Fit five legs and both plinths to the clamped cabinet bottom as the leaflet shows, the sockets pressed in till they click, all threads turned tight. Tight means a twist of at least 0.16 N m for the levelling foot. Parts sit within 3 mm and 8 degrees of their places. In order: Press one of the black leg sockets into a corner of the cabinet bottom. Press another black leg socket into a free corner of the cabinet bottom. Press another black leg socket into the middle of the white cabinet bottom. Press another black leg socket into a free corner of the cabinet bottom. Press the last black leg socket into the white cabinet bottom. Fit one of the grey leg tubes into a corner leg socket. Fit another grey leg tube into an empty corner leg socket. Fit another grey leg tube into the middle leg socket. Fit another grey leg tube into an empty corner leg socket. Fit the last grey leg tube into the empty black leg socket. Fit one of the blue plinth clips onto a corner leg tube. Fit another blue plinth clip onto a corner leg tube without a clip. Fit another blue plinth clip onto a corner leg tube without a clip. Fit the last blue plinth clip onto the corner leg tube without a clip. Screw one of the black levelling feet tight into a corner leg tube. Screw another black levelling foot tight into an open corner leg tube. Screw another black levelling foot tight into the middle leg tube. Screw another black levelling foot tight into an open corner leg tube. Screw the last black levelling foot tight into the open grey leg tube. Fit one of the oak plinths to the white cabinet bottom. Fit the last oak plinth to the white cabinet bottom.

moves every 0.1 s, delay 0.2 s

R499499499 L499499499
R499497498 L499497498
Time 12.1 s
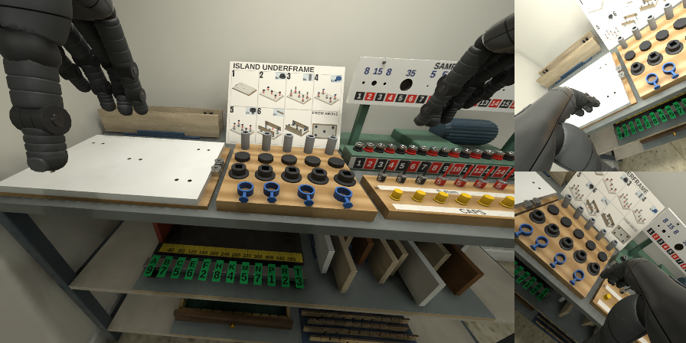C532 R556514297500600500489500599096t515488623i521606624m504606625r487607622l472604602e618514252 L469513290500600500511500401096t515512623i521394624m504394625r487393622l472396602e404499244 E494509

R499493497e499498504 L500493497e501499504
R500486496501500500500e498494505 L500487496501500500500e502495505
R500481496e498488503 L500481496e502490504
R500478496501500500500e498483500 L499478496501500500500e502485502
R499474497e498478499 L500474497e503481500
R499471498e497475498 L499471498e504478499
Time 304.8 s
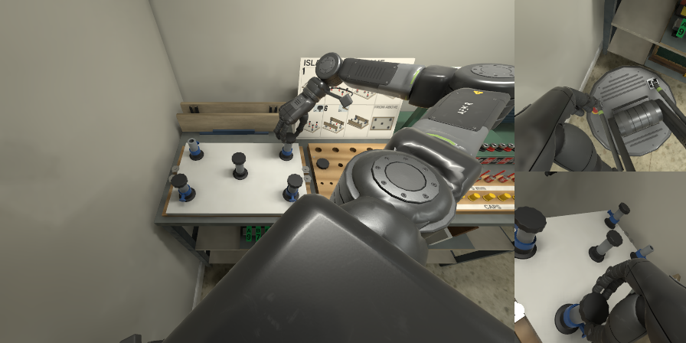C555 R529616371498600501406498467037t514520624i524572625m506572625r490543556l478541551e600550327 L457656224568571484556434450096t515512623i521394624m504394625r487393622l472396602e480618156 E454554

R499501500500540500500
R499501500500538500500
R498501499500535500500t503516497i498491498l500501500e505491489
R498501499500534501500e506507489
R499501499500534501500e505524490
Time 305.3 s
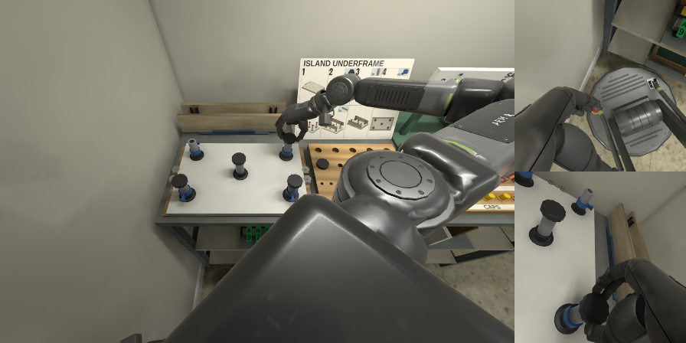C554 R529616371499600502410498544037t514520624i524572625m506572625r490543556l478541551e608545314 L457656224569571484556434450096t515512623i521394624m504394625r487393622l472396602e480618156 E454554

R499502500500538500500e503529496
R498502500500543499500
R498501500500548499500
R498501500500554500500
R498501500501560500500
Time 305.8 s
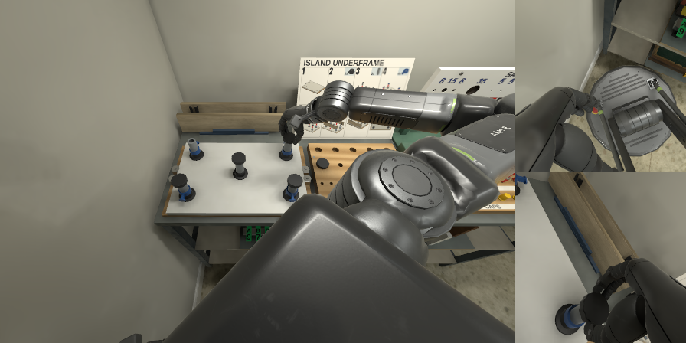C555 R529615371500600503451498587037t514520624i524572625m506572625r490543556l478542551e609553313 L457656224568571484556434450096t515512623i521394624m504394625r487393622l472396602e480618156 E454554

R498501500501564500500
R499501500500565499500
R499501500500565499500e445488552
R499501500500566499500
R499501500500565499500e452487533 Le501497499
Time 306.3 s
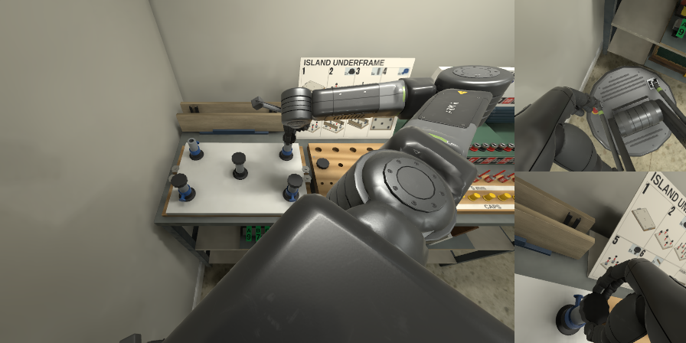C555 R529615371501600502544498590037t514520624i524572625m506572625r490543556l478542551e593552335 L457656224568571484556434450096t515512623i521394624m504394625r487393622l472396602e480618156 E454554

R499501499499563499500
R499500500499544499500
R498501499499521499500
hold
R499501499
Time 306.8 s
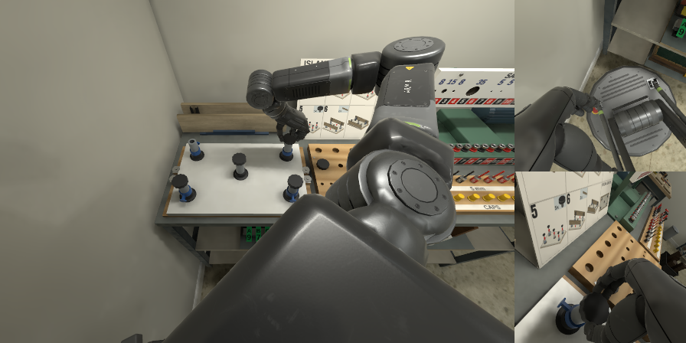C555 R529616371502600500599498512037t514520624i524572625m506572625r490543556l478542551e574548349 L457657224569571484556434450096t515512623i521394624m504394625r487393622l472396602e481618156 E454554

hold
Rt502509498i499495499m500496499
Rt500501500i500499500m500499500
R499501500500499500500t500499500i500501500m500501500
R499501500500498500500t500499500i500502500m500502500
R499500500500494500500t500498500i500502500m500502500
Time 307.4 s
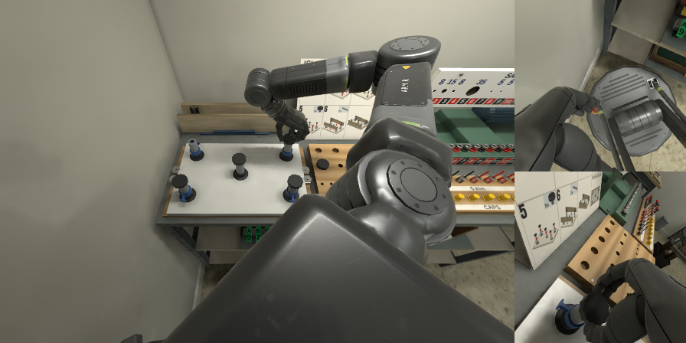C555 R529616370503600499600497508039t515519624i524573625m506573625r490543556l478542551e572548349 L457656224568571484556434450096t515512623i521394624m504394625r487393622l472396602e480618156 E454554

R499500500500486501500t500498500i500503500m500503500
R499499500500473502500t500494500i500506500m500506500r500499502l500499501
R499499500500456503500t500495500i500506500m500506500r500498506l501498505
R499499501500443502500r500499505l500499503
R499499500500437501500t501499500r500499503l501499506
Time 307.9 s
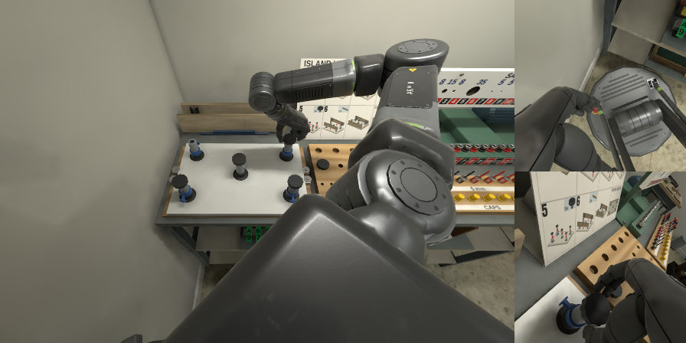C555 R529617370501600499595499533049t514514624i524578625m506578625r490542557l478541552e576548347 L457656224569571484556434450096t515512623i521394624m504394625r487393622l472396602e480618155 E454554

R499499500500437500500r500500502l501499504e551514454
R498499500500436500500r500500502
R497499500501437501500r500500502l500500502e546516442
R498498500501440501500r500500502
R498499500501444501500r500500502l500500501
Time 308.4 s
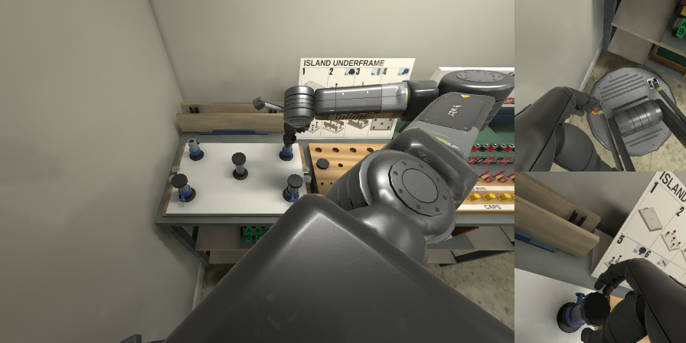C555 R529616371500600499520501598054t515512624i524581625m506581625r490541563l479539558e597553331 L457656224568571484556434450096t515512623i521394624m504394625r487393622l472396602e480618156 E454554

R498499501500450501500r500500502
R498499501500455501500
R499499501500459501500r500499501e506493490
R499499501500460501500
R498498501501460501500
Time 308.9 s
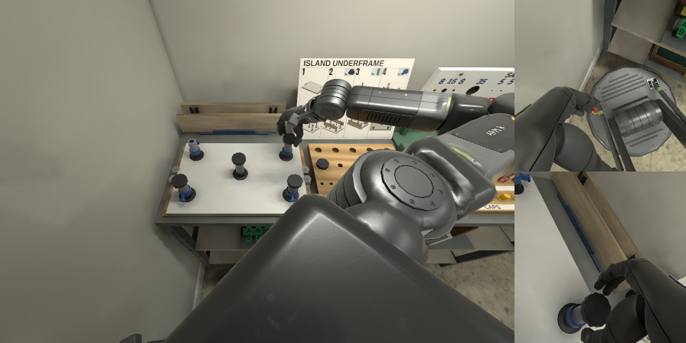C555 R528617371501600499438501579054t515512624i524581625m506581625r490541565l478539559e608553313 L456656224569571484556434450096t515512623i521394624m504394625r487393622l472396602e480618156 E454554

R498499501501460500500e496502508
R498499500500457500500
R498499499500454500500
R498499499500449500500
R498500499500444500500
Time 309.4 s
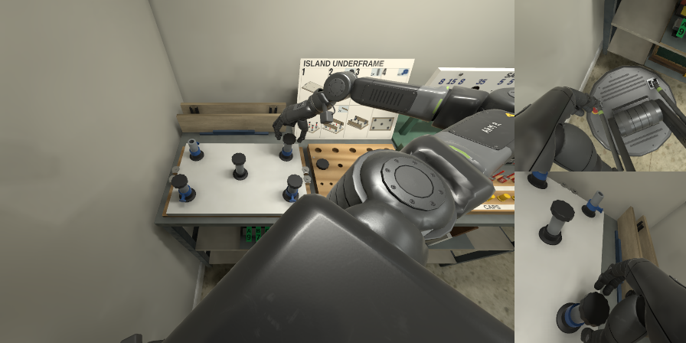C555 R528617371501600500402501522054t515512624i524581625m506581625r490540566l478539559e607553316 L457656224569571484556434450096t515512623i521394624m504394625r487393622l472396602e480618156 E454554

R498499499500439500500
R498499499500436500500
R499499499500436500500
R499500499500436500500
R500500499500436499500
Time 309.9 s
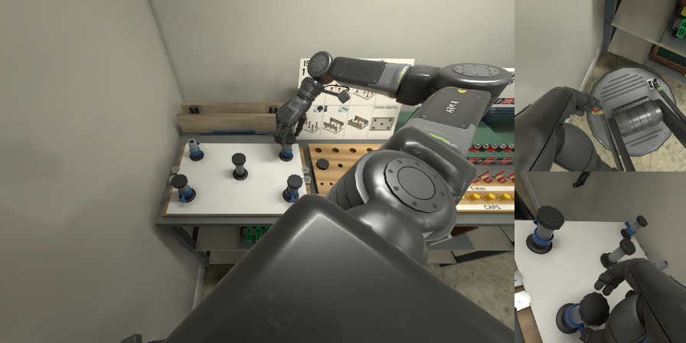C555 R528617370500600500427500432054t515512624i524581625m506581625r490540566l478539559e595552333 L456656224568571484556434450096t515512623i521394624m504394625r487393622l472396602e480618156 E454554

R500500500500436499500e463494527
R500500500500437499500
R499499501501436499500
R499500500501443499500e481496511
R499499500501464499500
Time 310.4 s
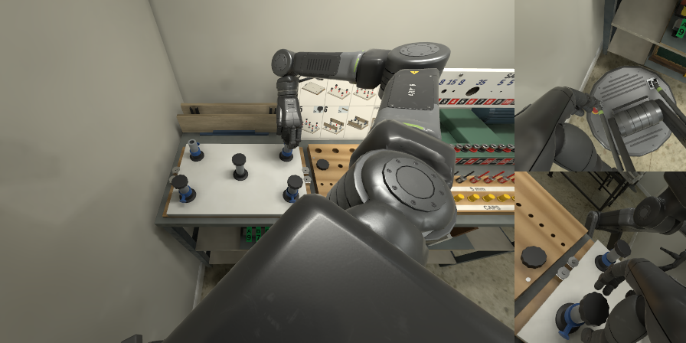C555 R529617370499600500524500403054t515512624i524581625m506581625r490540566l478539559e577549347 L457657224568571484556434450096t515512623i521394624m504394625r487393622l472396602e480618155 E454554

hold
R500500500500498499500
hold
Rt500502500i500499500m500499500
Rt500505500i500495500m500495500
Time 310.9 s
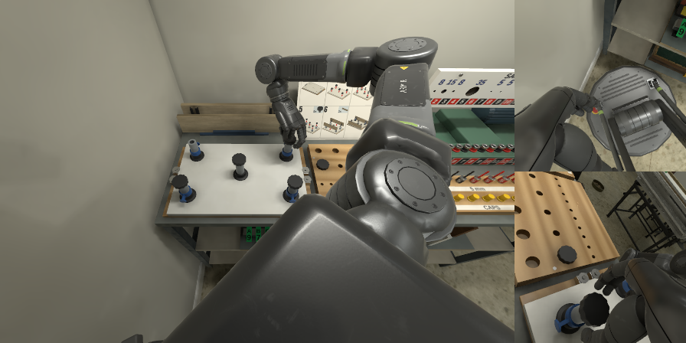C555 R529617370500600500562500422054t515512624i524581625m506581625r490540566l478539559e572548350 L457657224568571484556434450096t515512623i521394624m504394625r487393622l472396602e480618155 E454554

Rt500505500
Rt500505500i500495500m500495500
R499499500500501500500t500504500i500495500m500495500
R499499500500502500500t500504500i500495500
R499499500500503500500t500499500i500495500m500496500
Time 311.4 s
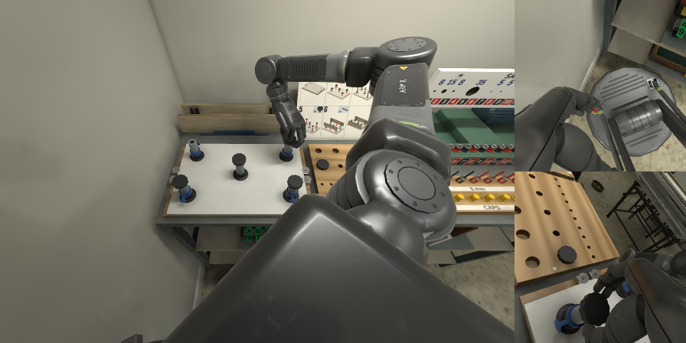C555 R529617370500600500562500421043t515517624i524576625m506576625r490540566l478539559e571548350 L457657224569571484556434450096t515512623i521394624m504394625r487393622l472396602e480618155 E454554

R498500500500511500500t500502500i500499500m500499500
R498500500500522500500t500510499i499497499m500497499r500500499l500500499
R498500500500537500500t501518497i499495499m500495498r500500497l501500497
R499500500500550500500t502519496i499492498m500493497
R499499500500560500500t503519496i499490498m500491498r500500497
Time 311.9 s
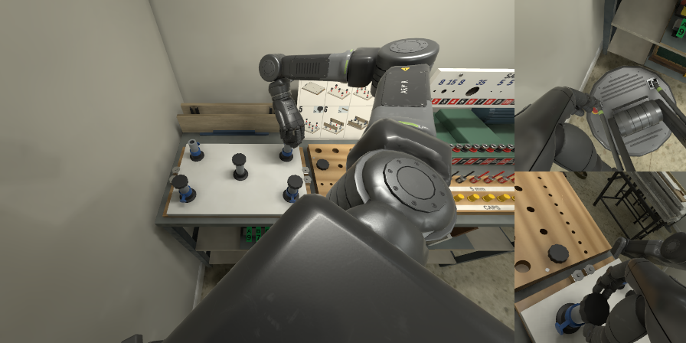C555 R529617370500600500545500411040t514518624i524573625m506573625r490540565l478539559e572549349 L457657224569571484556434450096t515512623i521394624m504394625r487393622l472396602e480618155 E454554

R499499500500563500500r500500497l501500498
R498499500500563500500l500500498
R498499500500563500500r500500497l500500498e540506467
R498500500500563500500r500500497l500500498e542510461 Le500503501
R498500500500563500500
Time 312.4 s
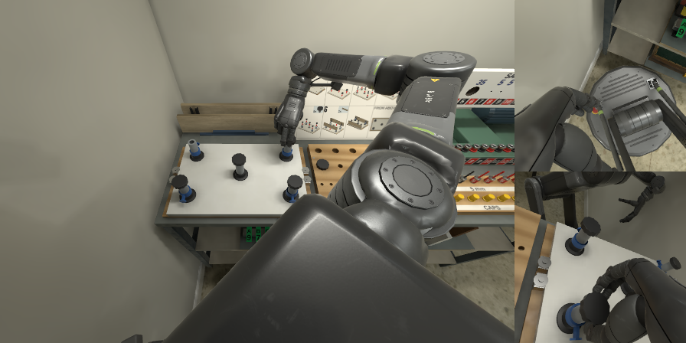C555 R528617370501600500450500414038t515520624i524573625m507573625r490540561l479539555e585550341 L457657224569571484556434450096t515512623i521394624m504394625r487393622l472396602e480618155 E454554

R498500500501562500500r500501498l500501498
R499500500501561500500
R499499500501556500500e526500460
R498499500501548501500r499501499l500501499
R498499500501543500500
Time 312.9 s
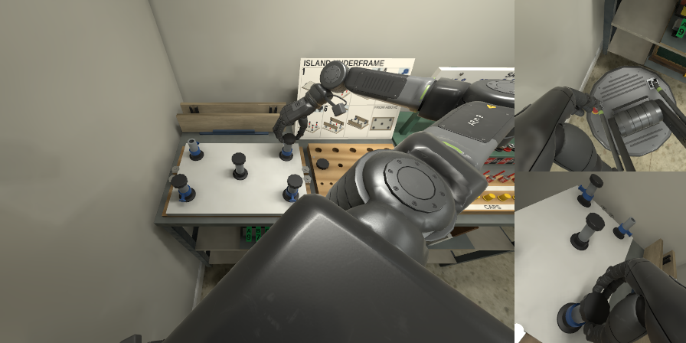C555 R528617371501600499400501500038t515520624i524573625m507573625r490541558l479540552e603553322 L457656224568571484556434450096t515512623i521394624m504394625r487393622l472396602e480618156 E454554

R498500500500540500500e508495485
R498499500500539500500r500501499l500501499e506501489
R498500500500539500500
R498500500500540500500e500507499 Le501498500
R499500500500542500500
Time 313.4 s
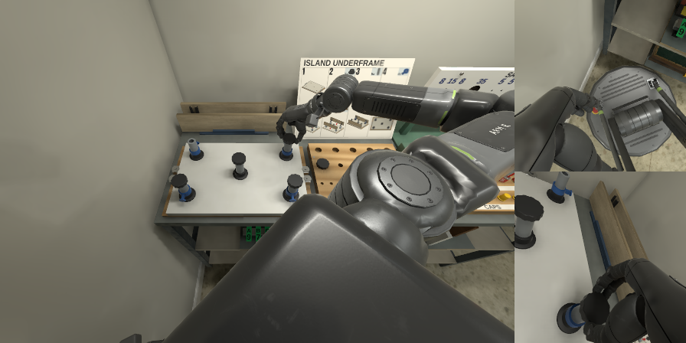C555 R529617371500600500424501564038t515520624i524573625m507573625r490542557l478542551e609552313 L457656224568571484556434450096t515512623i521394624m504394625r487393622l472396602e480618156 E454554

R499499500500545500500
R499500500500550500500e484505526
R499500501500555500500
R499500501499560499500
R499500500499562499500
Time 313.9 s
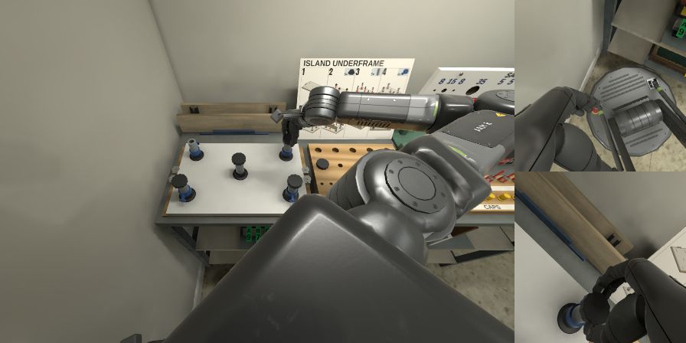C555 R529617371499600500488500599038t515520624i524572625m507573625r490542556l478542551e606554318 L456656224568571484556434450096t515512623i521394624m504394625r487393622l472396602e480618156 E454554

R499500500499563499500
R499500500499564499500
R499500500499563499500
R499500499499564499500e459490529
R499499498499553498500t504518496m499491497r500501499
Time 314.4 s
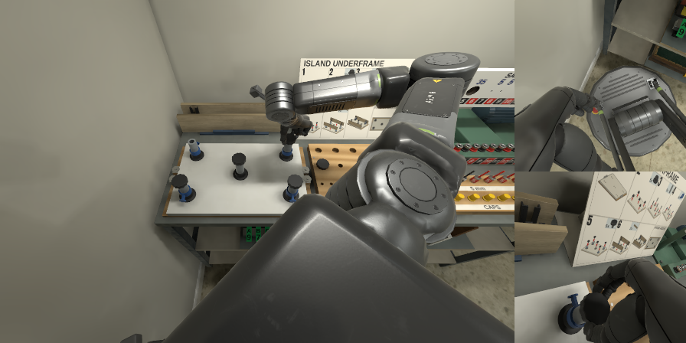C555 R529617371498600500579501562038t515519624i524572625m506573625r490542556l478542551e586550341 L457656224569571484556434450096t515512623i521394624m504394625r487393622l472396602e480618156 E454554

R499499499499531499500
hold
R499499499499502500500
hold
R498499500
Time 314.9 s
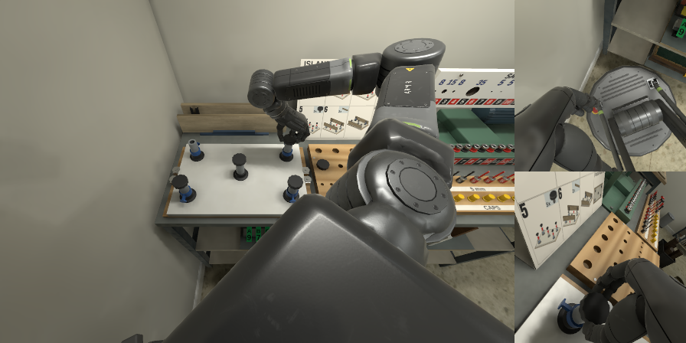C555 R529618370499600501600501508038t517519624i524573625m506572625r490543556l478542551e575548348 L457657224569571484556434450096t515512623i521394624m504394625r487393622l472396602e481618156 E454554

Rt501518496m500492498
hold
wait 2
R498499500
hold
Rt500518496
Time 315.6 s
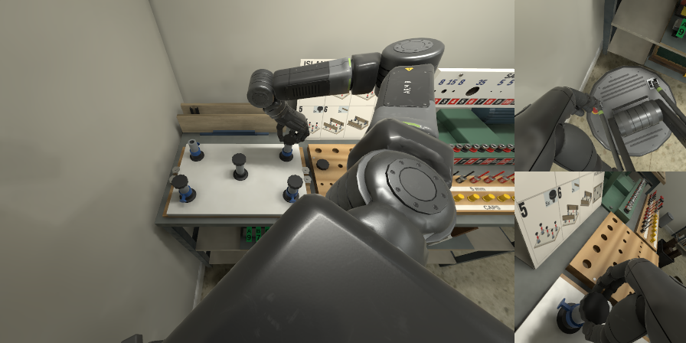C555 R529618370500600500600500508038t517519624i524573625m506572625r490543556l478542551e574548348 L457657224568571484556434450096t515512623i521394624m504394625r487393622l472396602e480618156 E454554

hold
Rt500515497i499492499m500493498
Rt500506499i500497499m500497499
R499499500500499500500t501500500i500501500m500501500
R499499500500498500500t501499500i500501500m500501500
R499499500500497500500t501498500i500502500m500502500
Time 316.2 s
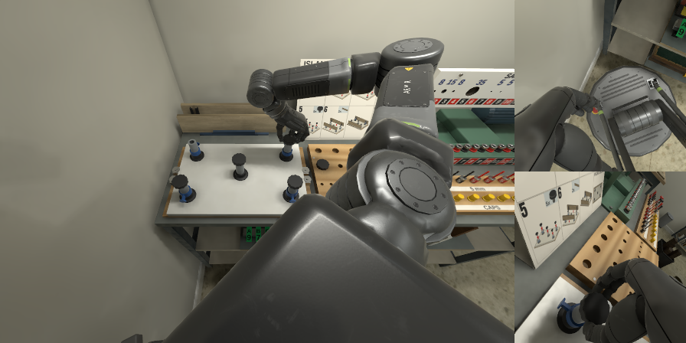C555 R529618370500600500600500508039t516519624i524573625m506573625r490543556l478542551e574548348 L457657224568571484556434450096t515512623i521394624m504394625r487393622l472396602e480618156 E454554

R498499500500491500500t500498500i500502500m500502500
R498499500500481500500t500495500i500505500m500506500r500500501l500500501
R499499501500464500500t499495500i500506500m500506500r500499504l500498504
R499499501500449500500m500505500r500497505l500499503
R499499500500440500500r500498506l500499504
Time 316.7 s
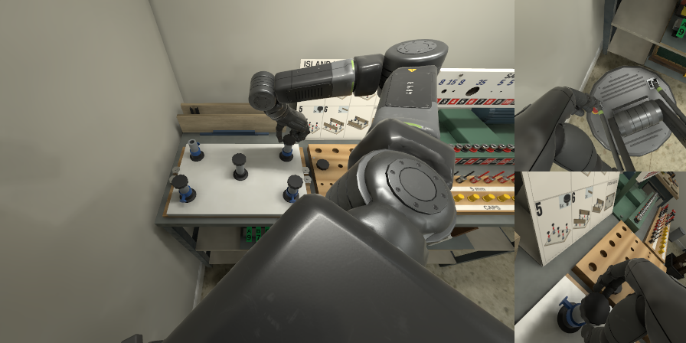C555 R529617371499600500597501526048t516515624i524578625m506577625r490543556l478542551e575548348 L457657224569571484556434450096t515512623i521394624m504394625r487393622l472396602e481618156 E454554

R498499499500437500500t499500500r500499503e548513460
R498500500501437500500r500500502l501498504
R498500500501437500500r500500502e551517443
R498498500501438500500l501499503
R498499500500441501500r500500502
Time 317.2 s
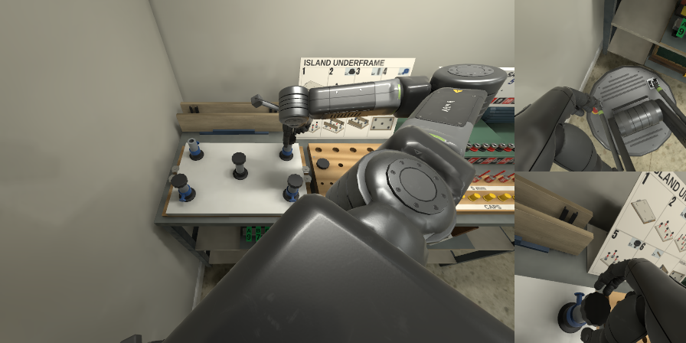C555 R529617371500600499531501595054t515512624i524581625m506581625r490540562l478539557e594552333 L457656224568571484556434450096t515512623i521394624m504394625r487393622l472396602e480618156 E454554

R498499501500446501500r500500502
R499499501500453501500r500500502
R498499501500457501500e509492486
R499499500500460501500
R498498501500460501500e500496500 Le501499499
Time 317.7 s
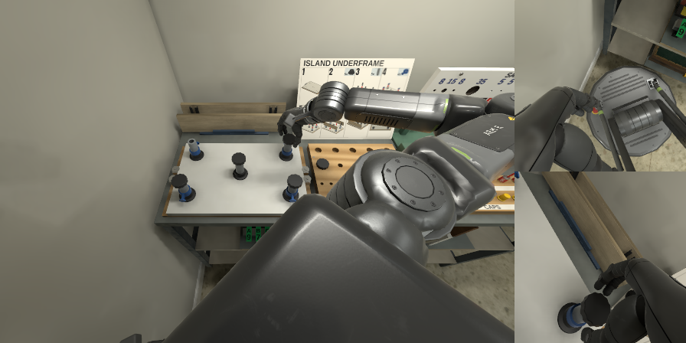C555 R528617371501600499444501583054t515512624i524581625m506581625r490540566l479539559e608554314 L456656224569571484556434450096t515512623i521394624m504394625r487393622l472396602e480618156 E454554

R499499501500461500500
R498499501500458500500
R498499500500456500500e490507516
R497499499500452501500
R498499499500446501500
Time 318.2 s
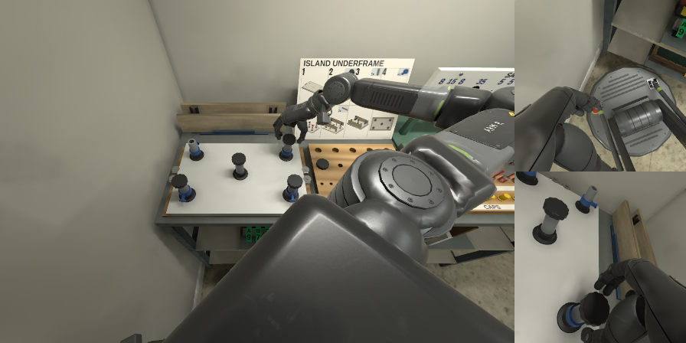C555 R528617371501600499404501530054t515512624i524581625m506581625r490540566l479539559e607552315 L456656224568571484556434450096t515512623i521394624m504394625r487393622l472396602e480618156 E454554

R498499499500441500500
R498499499500438500500
R498500499500437500500
R499500499500436500500
R499499499500436500500
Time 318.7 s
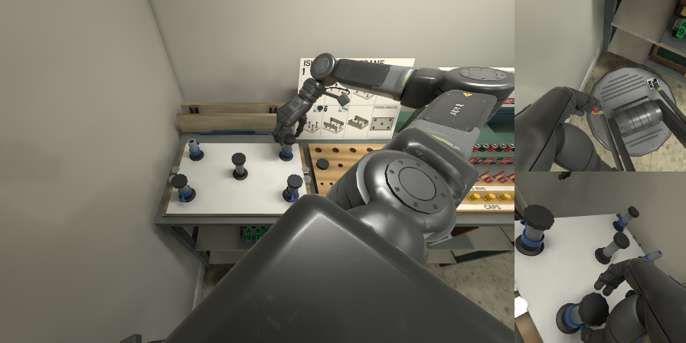C555 R528617370500600500420500441054t515512624i524581625m506581625r490540566l479539559e596552331 L456656224568571484556434450096t515512623i521394624m504394625r487393622l472396602e480618156 E454554

R500500499500436499500e462493530
R500500500501436499500
R500499500501436499500
R500500500500439499500
R499500500500456499500
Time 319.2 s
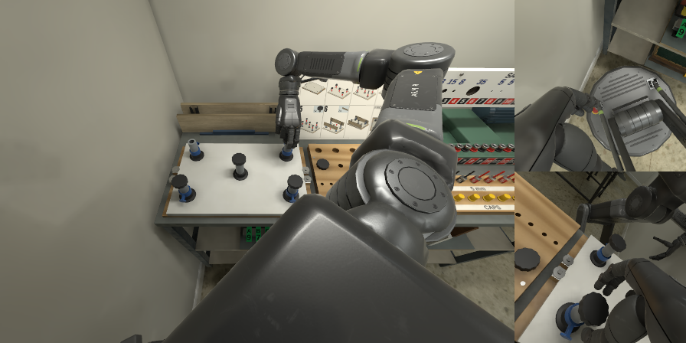C555 R529617370499600500513501401054t515512624i524581625m506581625r490540566l479539559e578549346 L457656224568571484556434450096t515512623i521394624m504394625r487393622l472396602e480618155 E454554

R499500500500478499500
hold
hold
hold
Rt500505500i500495500m501496500
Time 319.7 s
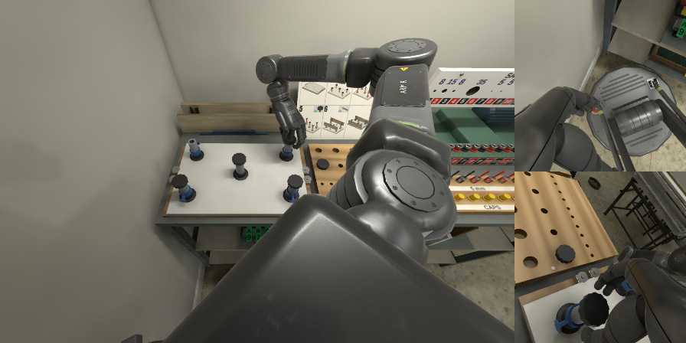C555 R529617370500600500560500420054t515512624i524581625m506581625r490540566l479539559e572549350 L457656224568571484556434450096t515512623i521394624m504394625r487393622l472396602e480618155 E454554

Rm501495500
R498499501500501500500t500505500i500495500
Rt500504500i500495500m500495500
R499499500500502500500t500504500i500495500m500495500
R499499500500505500500t500504500i500495500m500495500e502496500
R499499500500514500500t500501500i499499500m499500500
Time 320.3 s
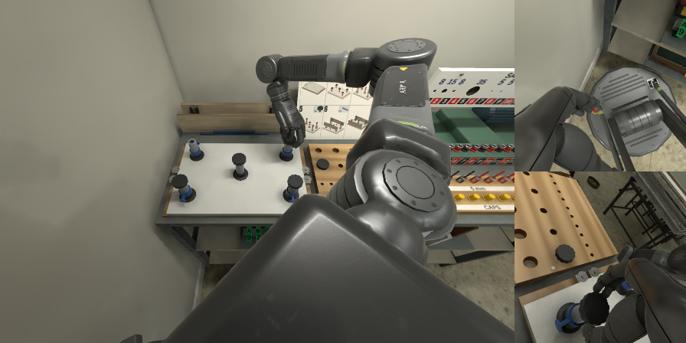C555 R529617370500600500559500419043t515517624i524575625m507576625r490540566l479539559e572549350 L457656224569571484556434450096t515512623i521394624m504394625r487393622l472396602e480618156 E454554

R498499500501526500500t501508499i499497499m499498499r500500499l500500499
R498500499500542499500t502515497i499494499m500495498r500500497l500500497
R498500500500554500500t502519496i499492498m500492497l501500497
R499500500500561500500m500492498r500500497
R499500500500562500500i499489498m500491498r500500497l501501498
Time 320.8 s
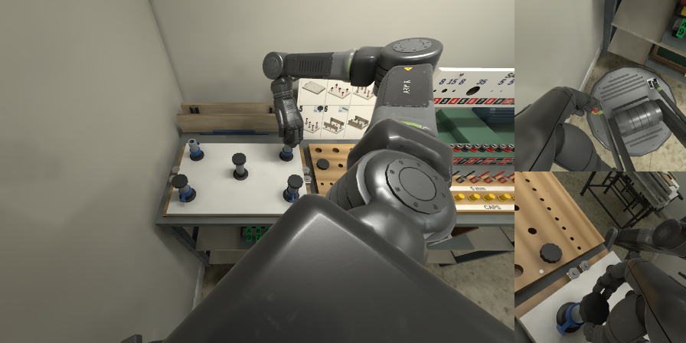C555 R529617370500600501530501405039t515519624i524573625m506573625r490540565l479539558e574548348 L457656224569571484556434450096t515512623i521394624m504394625r487393622l472396602e481618156 E454554

R499500500500563500500l501501498
R498500500500562500500r500500497l500500498
R498500500500562500500t502518496i498490498r500500497l500500498e541508459
R498500500500562500500
R498500500500562501500t503518496i498491498r500501497l500501498e536510455 Le500501500
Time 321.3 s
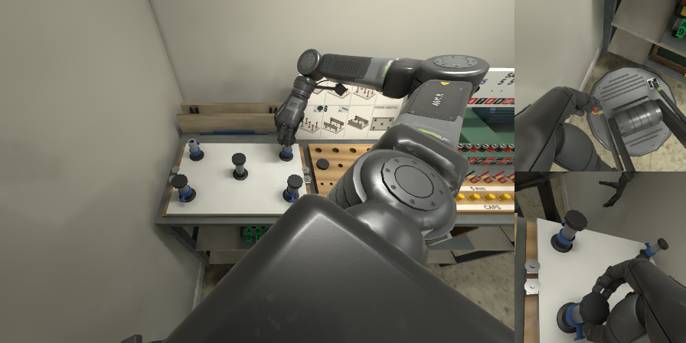C555 R528617370501600500433501426037t514520624i525572625m507572625r490540561l479540555e591551337 L457656224569571484556434450096t515512623i521394624m504394625r487393622l472396602e480618156 E454554

R499500500501559500500
R498500500501552500500
R498500500500545500500r499501499l500501499
R498500500500541500500
R498500500500539500500
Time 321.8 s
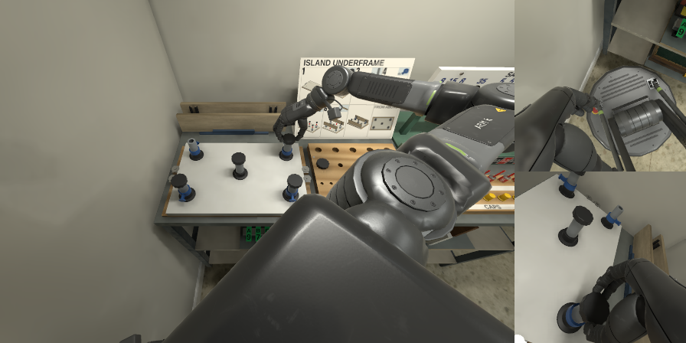C555 R528617371501600500401501515038t515520624i524572625m507572625r490541557l479541552e606552318 L456656224568571484556434450096t515512623i521394624m504394625r487393622l472396602e480618156 E454554

R498500500500538500500r500502499
R498500500500537501500
R499500500500538500500
R499500500500542500500e497511507
R499500501500545500500e492517515
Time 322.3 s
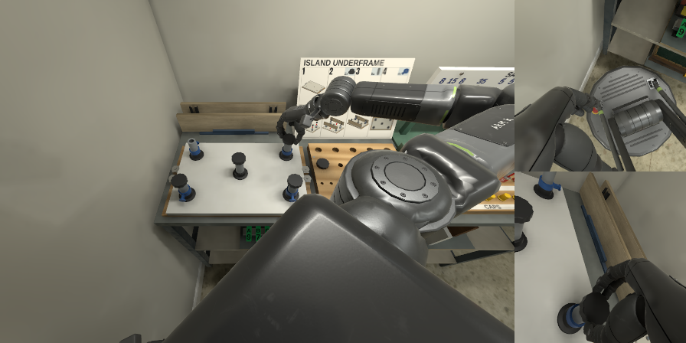C555 R528617371500600500430501572037t515520624i524572625m506572625r490543556l478542551e608548314 L457656224568571484556434450096t515512623i521394624m504394625r487393622l472396602e480618156 E454554

R499500501500551500500 Le500497498
R499500501500557499500e472505541
R499500501499561499500
R499500501499563499500
R500500500499563499500
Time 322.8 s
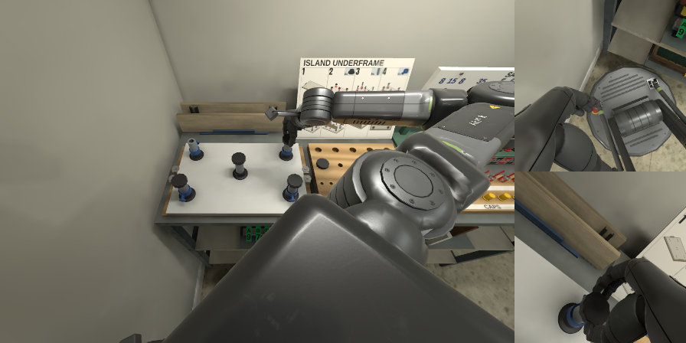C554 R528617371499600500501501600037t515520624i524572625m506572625r490543556l478542551e602553323 L456656224568571484556434450096t515512623i521394624m504394625r487393622l472396602e479618156 E454554

R500500500500564498500
R499500499499564498500
R499500499499564499500e462494526
R499499499499549499500
R499499500499526499500
